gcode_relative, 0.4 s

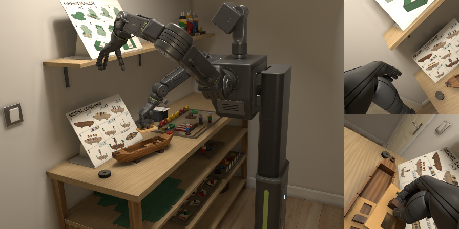R 556 -21 984, 0 -1 -100, 53 85 -1, 7, tips 13 29 104, 19 48 105, 5 49 105, -8 34 48, -18 34 44. L 475 315 1353, 0 0 -100, -100 0 0, 81, tips 13 10 103, 18 -89 104, 3 -90 105, -11 -90 102, -24 -88 86. Base. Camera -376 1375 1574, 46 -83 -30, -88 -47 -4

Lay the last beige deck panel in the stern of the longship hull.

T1 G91 G1 X1.0 Y86.8 Z-18.8 A0.0 B0.2 C9.3 S0.0
T2 G91 G1 X0.0 Y0.8 Z-0.2
